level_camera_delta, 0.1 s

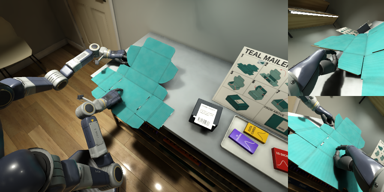R -176 700 490, 22 92 31, 56 -38 73, 0, tips 33 78 94, 29 112 121, 6 40 64, -10 37 59, -22 37 55. L -120 667 758, 65 76 -11, -75 65 12, 0, tips 33 -78 94, 28 -110 121, 6 -40 64, -10 -38 58, -22 -37 55. Base. Camera 1505, -2 80 59, 100 3 0

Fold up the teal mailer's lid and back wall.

R499515496493501503500t500499500i496468506m500500500r500500501l500500500 L495476489500509501500t500500500i501499500m500500500r500500500l500500500 B500500500
